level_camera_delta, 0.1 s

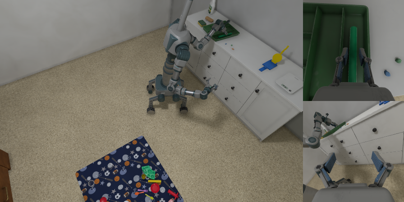R 633 1378 1188, 60 7 80, 70 43 -57, 96. L 887 1304 1891, 63 73 26, 39 0 -92, 31. Base. Camera 1608, 1 82 57, 100 -1 0

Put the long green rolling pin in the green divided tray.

R500500500500500500500 L492461496 B500500500
